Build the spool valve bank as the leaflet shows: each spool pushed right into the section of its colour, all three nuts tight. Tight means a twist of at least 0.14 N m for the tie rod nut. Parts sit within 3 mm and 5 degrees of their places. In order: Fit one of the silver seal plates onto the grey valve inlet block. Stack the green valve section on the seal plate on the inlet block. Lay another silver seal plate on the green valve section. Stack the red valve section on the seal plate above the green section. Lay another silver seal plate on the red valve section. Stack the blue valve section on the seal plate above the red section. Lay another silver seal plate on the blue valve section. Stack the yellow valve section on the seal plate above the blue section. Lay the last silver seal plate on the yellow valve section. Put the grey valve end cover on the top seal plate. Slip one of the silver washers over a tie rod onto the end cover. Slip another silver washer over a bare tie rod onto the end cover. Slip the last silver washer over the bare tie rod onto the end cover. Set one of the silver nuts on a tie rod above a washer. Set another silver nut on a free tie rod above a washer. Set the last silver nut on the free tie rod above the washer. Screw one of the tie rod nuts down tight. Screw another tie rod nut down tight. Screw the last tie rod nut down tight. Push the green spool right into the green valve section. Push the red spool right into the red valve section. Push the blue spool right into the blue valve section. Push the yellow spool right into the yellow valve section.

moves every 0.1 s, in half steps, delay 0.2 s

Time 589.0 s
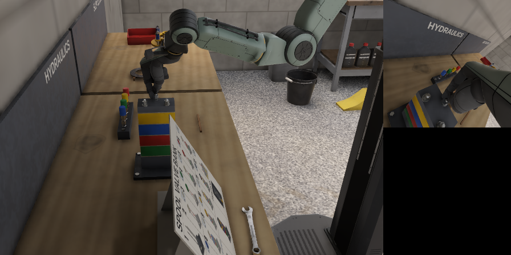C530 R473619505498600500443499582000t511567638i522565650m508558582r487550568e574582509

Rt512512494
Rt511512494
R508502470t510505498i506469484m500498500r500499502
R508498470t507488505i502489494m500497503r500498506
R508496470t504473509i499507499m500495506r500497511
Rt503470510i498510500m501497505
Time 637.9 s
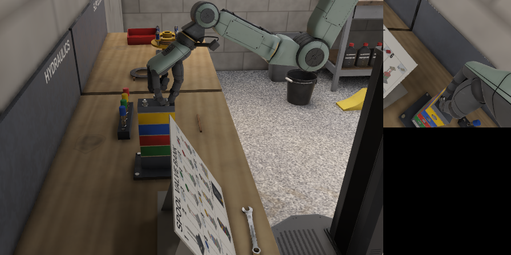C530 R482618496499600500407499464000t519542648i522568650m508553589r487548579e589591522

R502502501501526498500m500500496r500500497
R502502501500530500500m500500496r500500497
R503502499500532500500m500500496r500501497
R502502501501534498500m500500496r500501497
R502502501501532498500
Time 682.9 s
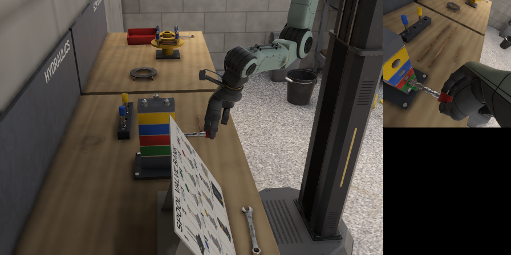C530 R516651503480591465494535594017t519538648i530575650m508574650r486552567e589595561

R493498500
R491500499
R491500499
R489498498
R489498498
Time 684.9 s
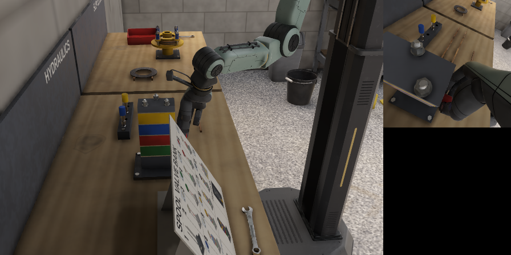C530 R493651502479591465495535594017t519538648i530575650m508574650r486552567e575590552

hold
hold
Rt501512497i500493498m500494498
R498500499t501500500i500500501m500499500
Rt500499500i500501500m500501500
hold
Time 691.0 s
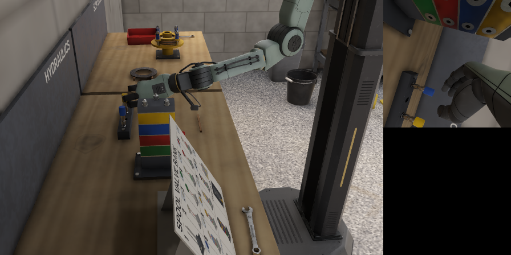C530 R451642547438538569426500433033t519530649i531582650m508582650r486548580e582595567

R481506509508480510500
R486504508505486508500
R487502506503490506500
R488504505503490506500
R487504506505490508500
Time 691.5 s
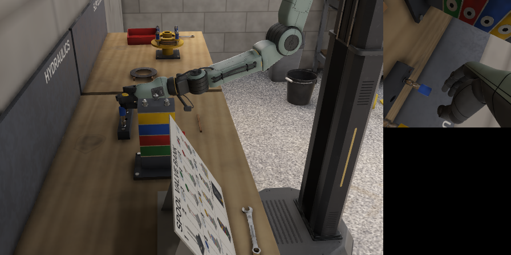C530 R444642549423524559440500420033t519530649i531582650m508582650r486548580e581595569

R483510506502492504500
R478514506
R484510504
hold
hold
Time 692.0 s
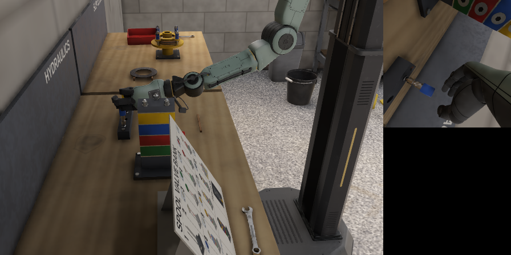C530 R439644551418519553446499416033t519530649i531582650m508582650r486548580e577594570

hold
R500500500
R500502500t500499500i500501500m500502500
R500514500t500497500i500503500m500503500
R502530501
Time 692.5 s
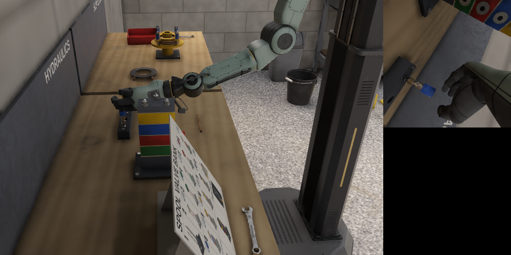C530 R439645551418519553446499416033t519530649i531582650m508582650r486548580e576594569

R503538502502500501500
R503540502
R500534500501500498500
R500528500
R500516500
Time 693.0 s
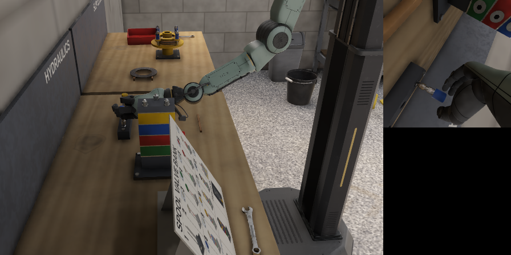C530 R439653551417518553446500416038t519527649i531585650m508584650r486548580e572592568

hold
hold
Rt500502500i500498500m500499500
Rt500505500i500495500m500495500
Rt500505500i500495500
Rt500505500i500494500m500495500
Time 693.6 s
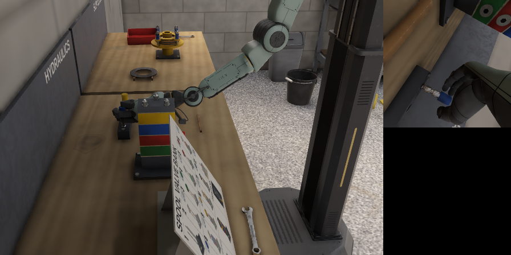C530 R439656551418519554446500416038t519527649i531585650m508584650r486548580e569591567

Rt500504500i500495500m500495500
Rt500504500i500494500m500495500
Rt500504500i500494500m500495500
Rt500501500i500499500m500495500
Ri500498500m500499500
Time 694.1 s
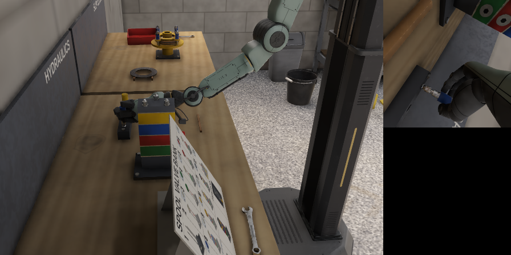C530 R439656551418519554446500416022t520535649i531576650m508576650r486548580e569591567

Rt501510497i499494498m500497498r500500499
Rt502520494i498490496m500493496r500500496
Rt502526491i498486495m499489495
Rr500500496
R500490500r500500497
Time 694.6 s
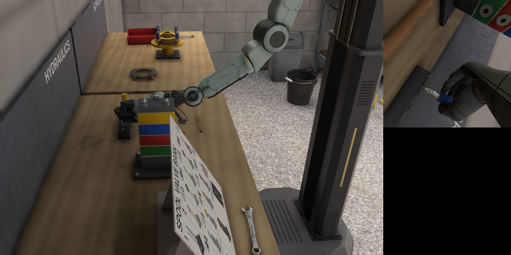C530 R439656551418519554446500416019t520536648i531574650m508574649r486548578e569591567

R500476500r500500497
R500458500r500501497
R500444500
R502444501r500501497
R500450500
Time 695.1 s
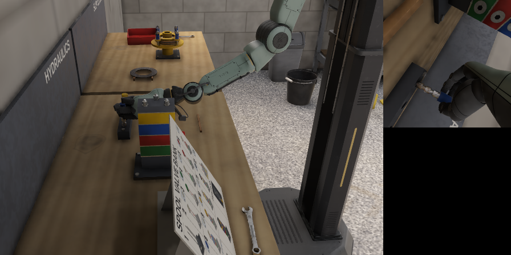C530 R439651551418519554446500416018t519537648i531574650m508574649r486549572e573593568

R500466500t503523492r500501497
hold
hold
Rr500501499
hold
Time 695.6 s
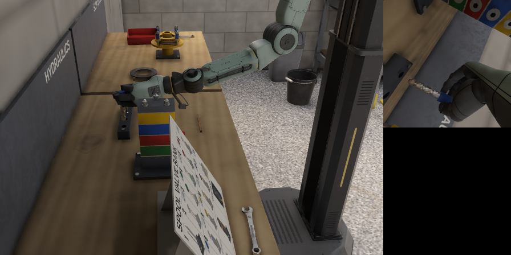C530 R439641551418519553446500416017t520537648i531574650m508573649r486550568e579594570

R501496498500504500500
R504498498498510496500
R505498499497512494500
R505500499498512492500
R511502497494514490500
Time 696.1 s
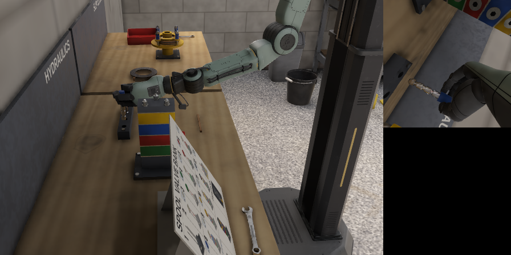C530 R439641551420521556443500418017t520537648i531574650m508573649r486551567e578594570

R519502495492520486500
R526502495490524485500
R530504492489524484500
R543506490483532481500
R558506488477540477500
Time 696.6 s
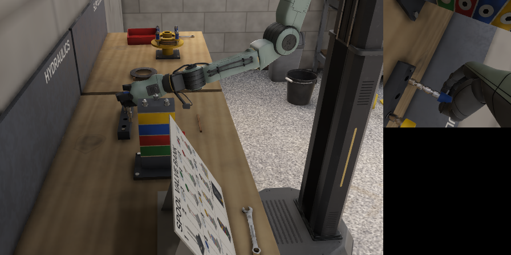C530 R443642551431531566432503427017t520537648i531574650m508573649r486551567e579594567

R570506483472546477500
R573504483470548480500
R572504480469550482500
R573504478469550482500
R574502476467550485500
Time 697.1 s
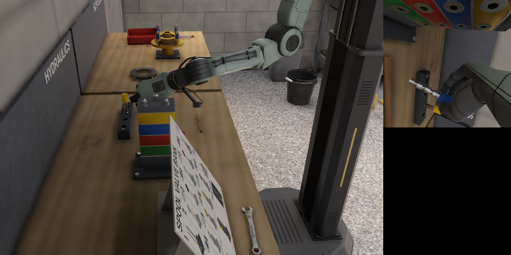C530 R462645547469559575410506458017t520537648i531574650m508573649r486551567e579594564

R572502477468552488500
R570500476468552488500
R570498476468552488500
R569498473468554491500
R566498471469554493500
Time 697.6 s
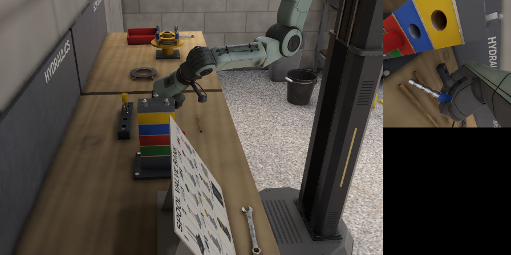C530 R485647540511582557401513500017t520537648i531574650m508573649r486551567e578593561

R563496472471554494500
R560496473471554494500
R557496471470556496500
R553496469470556499500
R551494469470554499500
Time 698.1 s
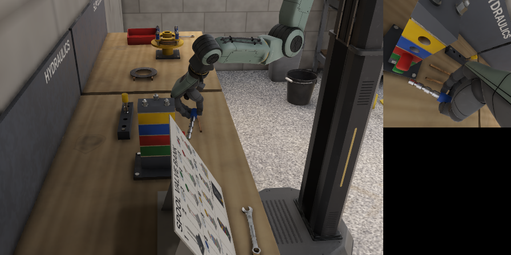C530 R505647530536592518413526541017t520537648i531574650m508573649r486551567e581594562

R549492468471554502500
R544494468471556502500
R539494465473556503500
R533492464474556505500
R528492465473556507500
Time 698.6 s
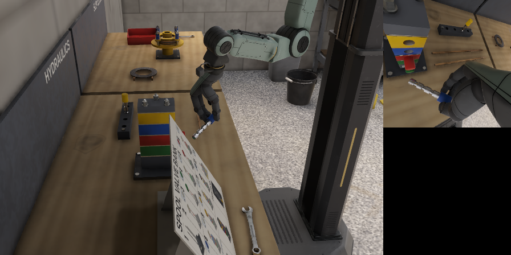C530 R519646519534590473442542569017t520537648i531574650m508573649r486551567e588596567

R519492467474556508500
R510492467476554509500
R497492470478550513500
R483494478483546513500
R472496488488532509500
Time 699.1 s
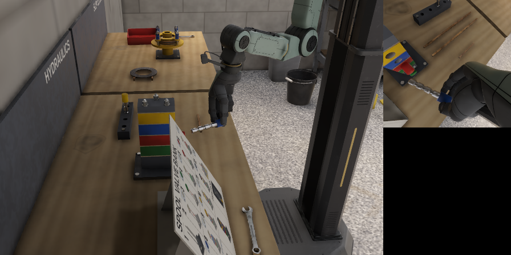C530 R525643508504581442478558579017t520537648i531574650m508573649r486551567e597597573

R466498494494516503500
R473500498497506501500
R490500501499502502500
hold
hold
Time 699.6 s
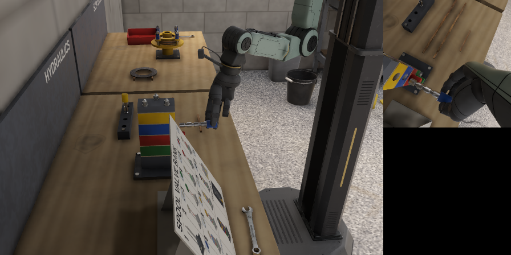C530 R517642504483575436494564576017t520537648i531574650m508573649r486551567e597597572

R497496501502500501500
R492496502
R490496501t502523493i497485495
R491498499
R491498499
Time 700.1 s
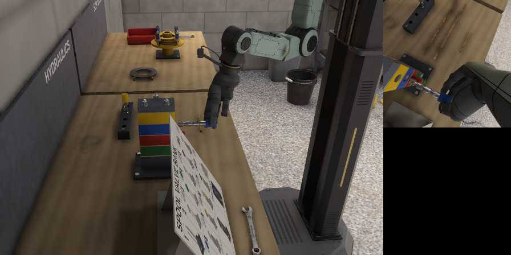C530 R516642504482575436494564577017t520537648i531574650m508573649r486551567e596597572

R491500499
R491500499
R491500499
R490498501500502500500
R490498501
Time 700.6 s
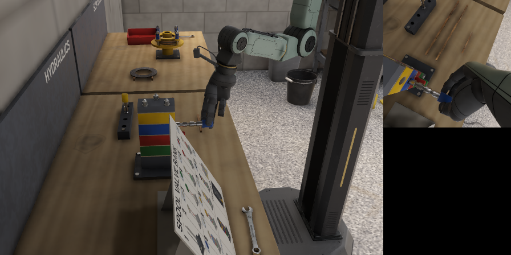C530 R514642504482575436494564577018t519537648i530574650m508573649r486551567e594597571

R494498499500500500500
hold
hold
R501500503
R499500502
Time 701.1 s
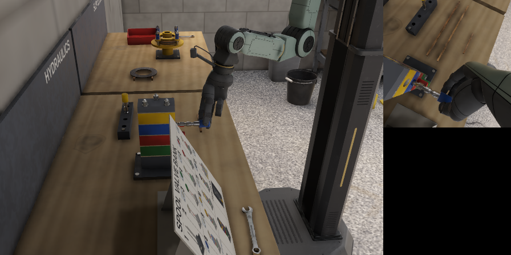C530 R512642504482575436495564577018t519537648i530574650m508573649r486551567e593597570

R487500499
R472498497
R460498497
R451500497
R448500497
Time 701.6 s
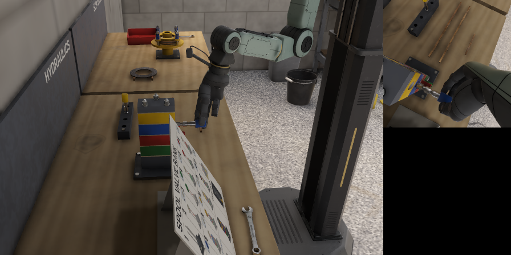C530 R508642503482575436495564577018t519537648i530574650m508573649r486551567e591596568

R451498497
R459498499
R470498499
R479498499
R487500499
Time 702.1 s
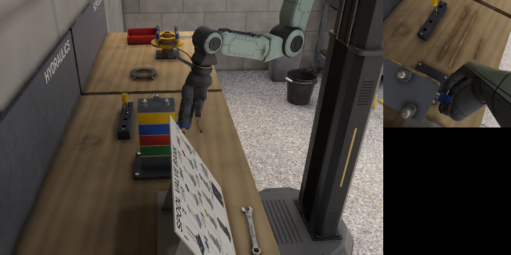C530 R495642503483575436495564577018t519537648i530574650m508573649r486551567e582594563

hold
hold
hold
Rt501512497i499493498m500495498
Rt501500500i500500501m500499500
Rt500499500i500501500m500501500
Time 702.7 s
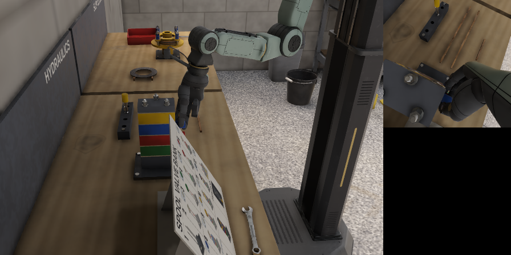C530 R493642502482575436495564577018t519537648i530574650m508573649r486551567e579594562

R498498499500500500500
Ri500501499m500501499
Rt500499500i500501500m500501500
Rt500495500i500505500m500505500r500500501
Rt500491500i501511500m500510500r500498506
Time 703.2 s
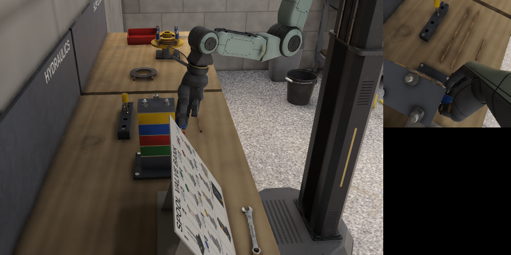C530 R493642502483575436495564577022t519535649i530575650m508575650r486551567e579594562

Rt500494500i501512499m500508500r500499506
Ri502511500r500499507
Rt501500500i502509501r500499506
Ri502508501r500499505
R503498506r500499503
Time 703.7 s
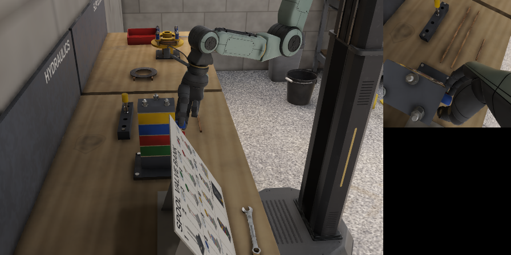C530 R493641502482575436495564577037t519527649i530583649m508585649r486550574e579594562

R513486517i502508501
R519478523501494498500i501504501r500500501
R519478523505482496500i499496500
R509484524510470492500i499494500
R495488525514458488500i499494500
